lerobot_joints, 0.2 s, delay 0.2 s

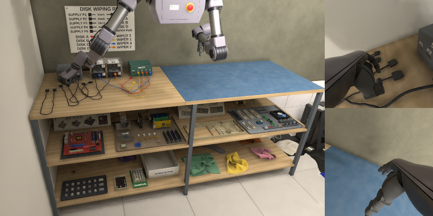R joints -27 6 134 -9 -72 24, 321 -321 188, 0 0 -100, 94 -34 0, 96, tips 15 -12 123, 26 105 124, 5 106 125, -16 106 122, -40 102 103. L joints -20 38 75 -1 -62 122, 253 659 27, 17 4 -98, 30 -95 2, 5, tips 15 -32 108, 22 -61 109, 5 -43 74, -11 -40 66, -27 -38 59. Torso joints 664. Base. Camera -1469 485 736, 85 -25 -47, -26 -96 3
{"right_j1.pos": -26.8, "right_j2.pos": 6.0, "right_j3.pos": 133.7, "right_j4.pos": -9.3, "right_j5.pos": -72.5, "right_j6.pos": 24.3, "right_grip.pos": 100, "right_thumb_x.pos": 15.0, "right_thumb_y.pos": -12.0, "right_thumb_z.pos": 123.1, "right_index_x.pos": 25.9, "right_index_y.pos": 105.4, "right_index_z.pos": 124.4, "right_middle_x.pos": 5.0, "right_middle_y.pos": 106.3, "right_middle_z.pos": 125.3, "right_ring_x.pos": -16.1, "right_ring_y.pos": 106.2, "right_ring_z.pos": 121.7, "right_little_x.pos": -39.7, "right_little_y.pos": 102.0, "right_little_z.pos": 103.2, "left_j1.pos": -19.6, "left_j2.pos": 37.7, "left_j3.pos": 75.4, "left_j4.pos": -0.6, "left_j5.pos": -62.3, "left_j6.pos": 122.0, "left_grip.pos": 5, "left_thumb_x.pos": 15.3, "left_thumb_y.pos": -31.9, "left_thumb_z.pos": 108.3, "left_index_x.pos": 22.1, "left_index_y.pos": -60.8, "left_index_z.pos": 109.4, "left_middle_x.pos": 5.0, "left_middle_y.pos": -43.5, "left_middle_z.pos": 74.2, "left_ring_x.pos": -11.3, "left_ring_y.pos": -39.9, "left_ring_z.pos": 66.1, "left_little_x.pos": -27.1, "left_little_y.pos": -38.0, "left_little_z.pos": 59.4, "t1.pos": 663.6, "forward.pos": 0.0, "left.pos": 0.0, "turn_left.pos": 0.0}

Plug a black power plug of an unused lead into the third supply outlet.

{"right_j1.pos": -27.0, "right_j2.pos": 6.0, "right_j3.pos": 133.8, "right_j4.pos": -9.3, "right_j5.pos": -72.5, "right_j6.pos": 24.3, "right_grip.pos": 100, "right_thumb_x.pos": 15.0, "right_thumb_y.pos": -12.0, "right_thumb_z.pos": 123.1, "right_index_x.pos": 25.9, "right_index_y.pos": 105.4, "right_index_z.pos": 124.4, "right_middle_x.pos": 5.0, "right_middle_y.pos": 106.3, "right_middle_z.pos": 125.3, "right_ring_x.pos": -16.1, "right_ring_y.pos": 106.2, "right_ring_z.pos": 121.8, "right_little_x.pos": -39.7, "right_little_y.pos": 102.0, "right_little_z.pos": 103.2, "left_j1.pos": -12.9, "left_j2.pos": 35.2, "left_j3.pos": 69.3, "left_j4.pos": -2.2, "left_j5.pos": -63.2, "left_j6.pos": 120.6, "left_grip.pos": 5, "left_thumb_x.pos": 15.3, "left_thumb_y.pos": -32.0, "left_thumb_z.pos": 108.3, "left_index_x.pos": 22.3, "left_index_y.pos": -61.4, "left_index_z.pos": 109.2, "left_middle_x.pos": 5.0, "left_middle_y.pos": -43.0, "left_middle_z.pos": 73.5, "left_ring_x.pos": -11.5, "left_ring_y.pos": -39.9, "left_ring_z.pos": 66.2, "left_little_x.pos": -27.2, "left_little_y.pos": -38.0, "left_little_z.pos": 59.4, "t1.pos": 663.6, "forward.pos": 0.0, "left.pos": -0.3, "turn_left.pos": 0.0}
